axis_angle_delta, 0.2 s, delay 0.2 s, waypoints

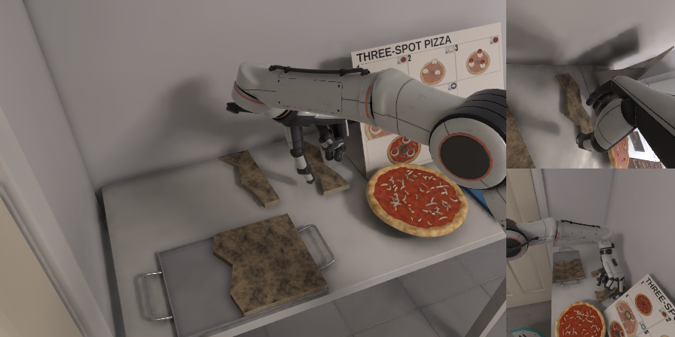R 569 -366 47, -38 10 -92, -29 -96 1, 75, tips 21 18 177, 34 114 179, 9 115 178, -14 57 94, -30 56 84. Base. Camera 403 384 726, 31 -67 -68, -91 -41 -1

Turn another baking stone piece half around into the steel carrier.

position: 1.0 -1.0 0.6; rotation: -0.41 -0.51 -0.76 14.8; gripper: 7.5; thumb: 0.0 0.0 0.0; index: 0.0 0.0 0.0; middle: 0.0 0.0 0.0; ring: 0.0 0.1 -0.1; little: 0.0 0.0 0.0
base: 0.0 0.0 0.0
